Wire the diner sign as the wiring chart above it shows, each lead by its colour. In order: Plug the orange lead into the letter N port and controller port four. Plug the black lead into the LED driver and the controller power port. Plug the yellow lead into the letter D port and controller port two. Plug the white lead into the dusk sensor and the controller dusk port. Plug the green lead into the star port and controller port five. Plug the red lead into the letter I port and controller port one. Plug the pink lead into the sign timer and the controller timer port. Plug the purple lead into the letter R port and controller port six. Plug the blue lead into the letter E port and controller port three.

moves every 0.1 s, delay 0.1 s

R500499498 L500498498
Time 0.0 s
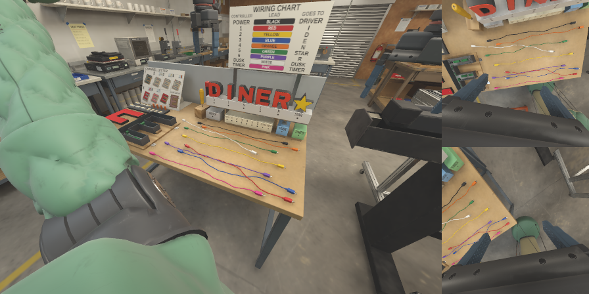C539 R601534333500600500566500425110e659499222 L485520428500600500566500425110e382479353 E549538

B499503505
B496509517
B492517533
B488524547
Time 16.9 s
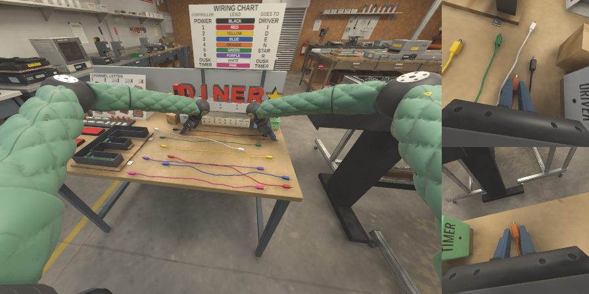C539 R578625425564576491486500401012e620532340 L439625442436577508513500599012e383538360 E508538

hold
hold
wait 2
R500488499 L501488499
R498477499 L503477498501501500500
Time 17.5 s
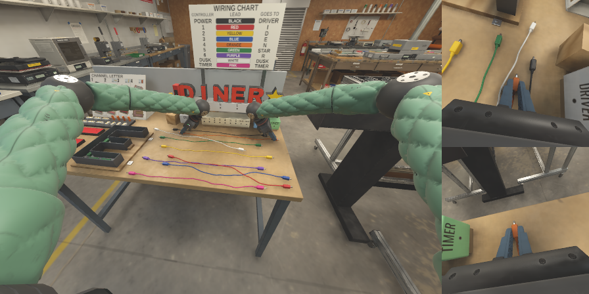C539 R578624424564576491486500401012e620532339 L439624442436577508513500599012e383538360 E508538

R490464499501495500500 L509464497502505500500
R481457498502489500500 L515457495504511499500
R472452499503483500500 L521452495506517498500
R466455499503479501500e489474498 L524454494508521497500e493478492
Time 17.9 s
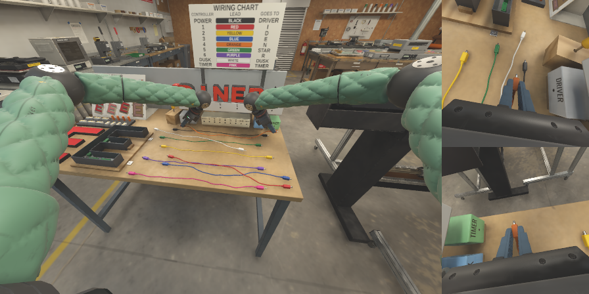C539 R571607425564577502501503400012e620521337 L445607441440577522527494596012e379529356 E508538

R461463501503476501500 L526460496508524495500
R460474503504475502500 L524468497507525493500
R459484505504475503500 L522477498507525492500
R459488506503475503500 L521480499507525491500
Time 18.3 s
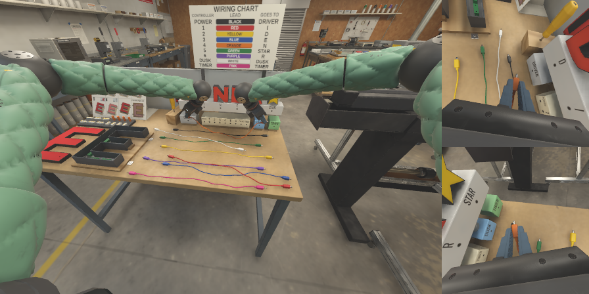C539 R554596427557577529536508407012e617512336 L455594440460578549558480579012e371523350 E508538

R459493505503475503500 L520484498506525491500
R459495505504475503500 L520486497506525491500
R460497505503475504500 L520487497505525490500
R460499505503475504500 L519488497505525490500e479512487
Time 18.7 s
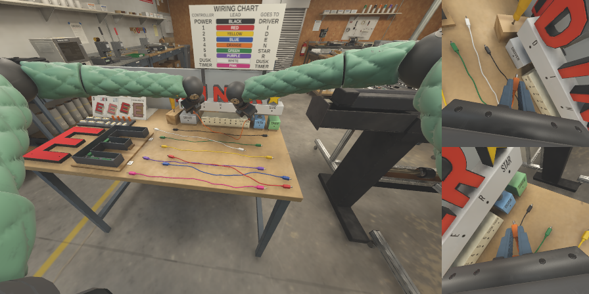C539 R536594429539577550567514427012e616511336 L464588440491576564579466551012e359525343 E508538

R460501506503475504500 L520489498505524490500e481512488
R459502506503476503500 L521490498505524490500e484514490
R461504508503476504500e493513508 L522492499505524490500e487516492
R462506510503477504500 L523493501505523491500e491514496
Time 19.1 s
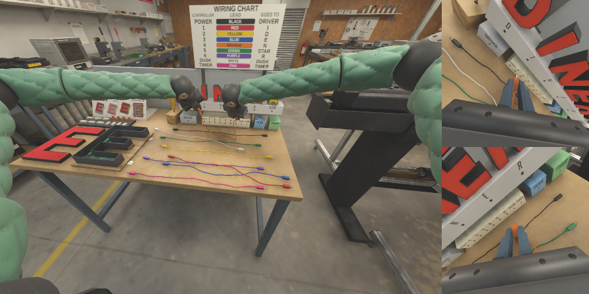C539 R518595433515576563588520456012e615514338 L472584439525570567586452519012e351529337 E508538

R466511515503478503500 L528496505504522492500e502512505
R472519521503479503500 L533501511503521493500e513511514
R484526528502485502500 L537507518502515495500e524510523
R497531530501492501500 L536513522501508498500e532509528
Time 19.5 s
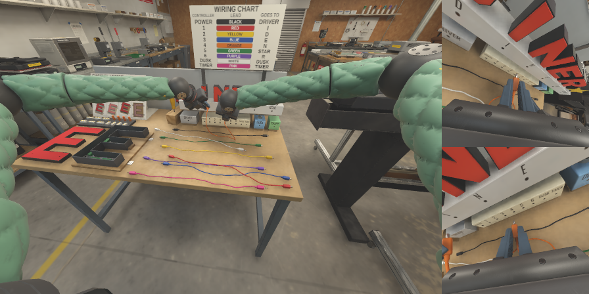C539 R506603442494574567596524483012e613522342 L485585444550564559582443492012e354532341 E508538

R501532525500496501500 L533516520e532509527
R502529516 L527514514500501500500e529509523
R502520508 L518509508e522508517
R502513503 L512505504e516506512
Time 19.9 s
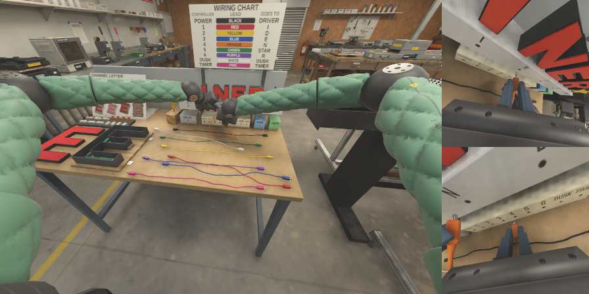C539 R506615450490574566596524486012e609530344 L496591451552563557582443489012e364534348 E508538

R502505500 L506502500
hold
hold
L501499499
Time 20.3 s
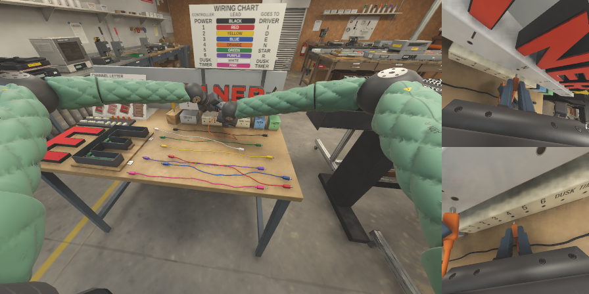C539 R506617450491574566596524486012e609531345 L498592451552563558581443489012e366535350 E508538

hold
hold
R500499500 L501498500
R500499502 L501499502
R501499504 L502499503
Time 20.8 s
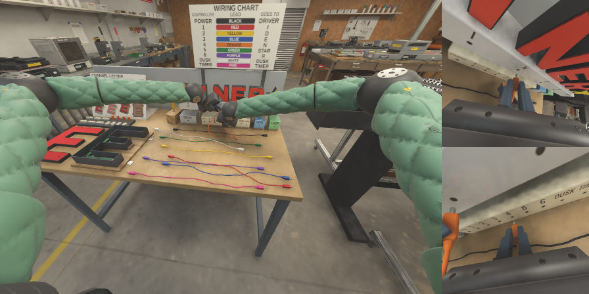C539 R506617451491574566596524486012e609532345 L498592452552563557581443489012e366535350 E508538

R501499505 L502499503
R501499505 L502498503
R501498504 L502498504
R501498503 L502498504
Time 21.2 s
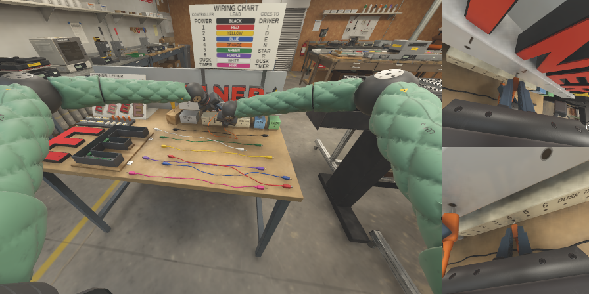C539 R506617453491574566596524486012e608532345 L498592454552563557582443489012e367535351 E508538

R502499505 L501499505
R502499506 L501499505501500500500
R502499507 L501499506
R502499508 L501499507
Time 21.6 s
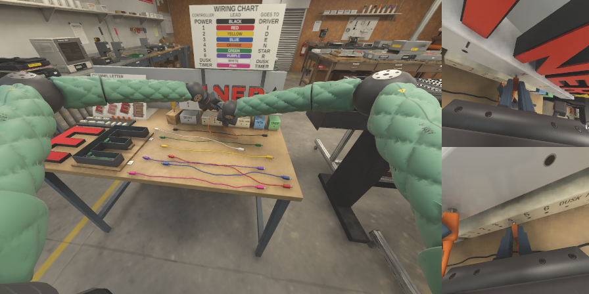C539 R506617455490575566596524486012e607533347 L499592456552563557581443489012e368535352 E508538

R502499509 L502499509
R502499508 L502499509
R502499506
R501499499501500500500 L500499499501499500500
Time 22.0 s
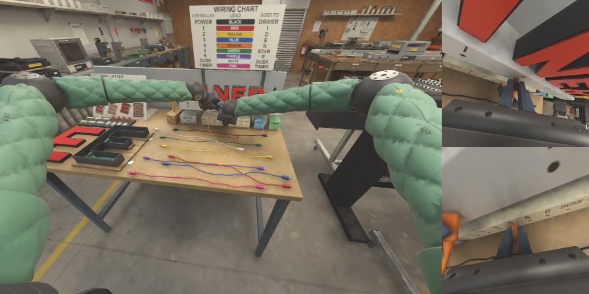C539 R507617457491575565596524486012e607533347 L499592458552564556581443489012e369535353 E508538

hold
hold
R501499500
hold
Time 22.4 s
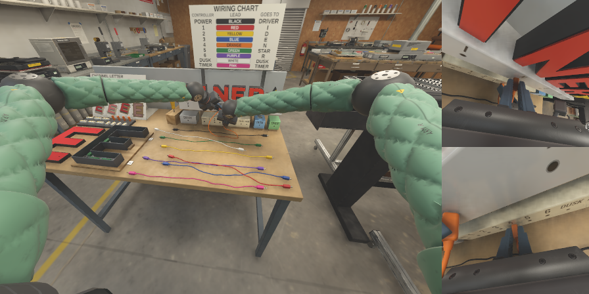C539 R506617456490575566596524486012e607533346 L499592457553563557581443488012e368535352 E508538

L501499500500500500500
L500499500
L500499500500499500500
R500499499501500500510 L500499499500499500510
R500499499501500500509 L500499499501499500509
